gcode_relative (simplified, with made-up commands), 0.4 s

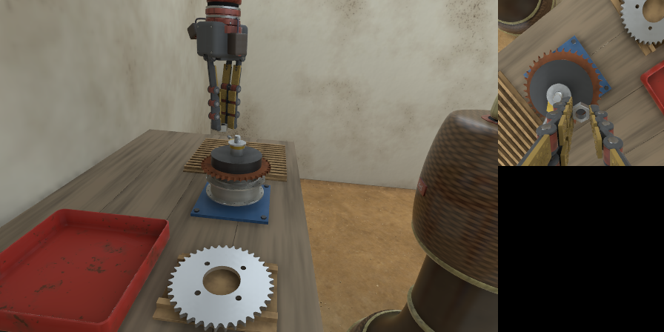R 672 202 205, -1 0 -100, 39 92 0, 21. Camera 465 744 356, 23 -89 -40, -96 -28 6

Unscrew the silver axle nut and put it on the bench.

G91 G1 X63.3 Y63.3 Z-35.9 A-0.3 B0.0 C-22.2 S16.7
